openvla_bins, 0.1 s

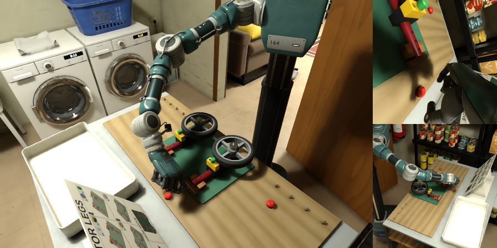R -63 213 769, -17 93 31, 84 30 -45, 29, tips 16 16 107, 16 77 107, 6 44 74, -9 41 66, -21 39 60. Base. Camera 703, -5 -77 -64

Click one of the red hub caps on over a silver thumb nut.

128 131 131 128 128 128 77 128 128 128 128 128 128 128 128 128 128 128 128 128 128 128 128 128 128
